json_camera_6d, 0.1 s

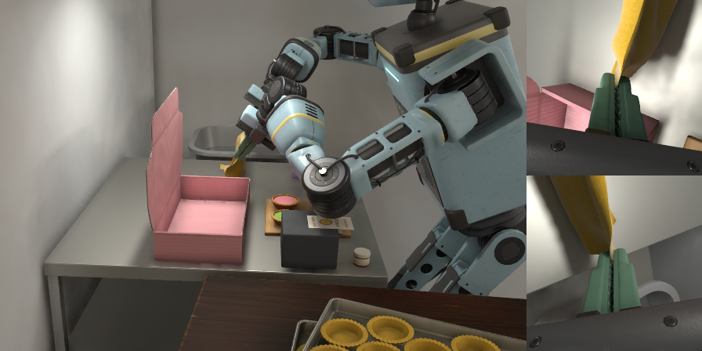R -51 -131 1711, -57 81 11, -82 -55 -18, 2. L -58 -53 1502, -55 66 52, 82 55 17, 2. Base. Camera 580, 3 -94 -35
{"right": {"position": [-0.051, -0.131, 1.711], "rotation": [0.087, 0.187, -0.978, -0.817, -0.548, -0.178], "gripper": 0.002}, "left": {"position": [-0.058, -0.053, 1.502], "rotation": [0.170, -0.518, 0.838, 0.818, 0.548, 0.173], "gripper": 0.002}, "base": [0.000, 0.000, 0.000]}

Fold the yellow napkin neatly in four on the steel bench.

{"right": {"position": [-0.040, -0.121, 1.714], "rotation": [0.089, 0.186, -0.979, -0.812, -0.555, -0.179], "gripper": 0.000}, "left": {"position": [-0.046, -0.043, 1.505], "rotation": [0.171, -0.515, 0.840, 0.814, 0.554, 0.174], "gripper": 0.000}, "base": [0.000, 0.000, 0.000]}
